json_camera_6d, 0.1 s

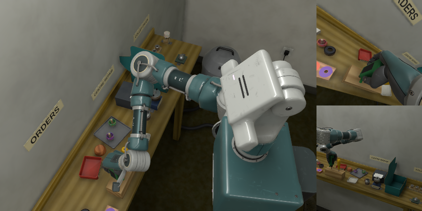R -172 267 1081, -1 59 81, -88 -39 27, 35, tips 16 22 124, 19 73 125, 3 72 125, -13 70 121, -28 68 109. Base. Camera 1185, 0 -59 -81
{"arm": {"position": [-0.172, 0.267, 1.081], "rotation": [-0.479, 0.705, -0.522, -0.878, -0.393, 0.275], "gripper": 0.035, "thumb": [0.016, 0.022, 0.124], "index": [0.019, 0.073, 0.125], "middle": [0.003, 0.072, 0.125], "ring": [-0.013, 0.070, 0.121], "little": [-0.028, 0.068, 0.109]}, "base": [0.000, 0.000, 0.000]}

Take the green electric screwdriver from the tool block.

{"arm": {"position": [-0.173, 0.258, 1.066], "rotation": [-0.478, 0.708, -0.521, -0.879, -0.393, 0.271], "gripper": 0.021, "thumb": [0.018, 0.065, 0.105], "index": [0.020, 0.046, 0.116], "middle": [0.005, 0.058, 0.120], "ring": [-0.013, 0.064, 0.120], "little": [-0.027, 0.067, 0.109]}, "base": [0.000, 0.000, 0.000]}
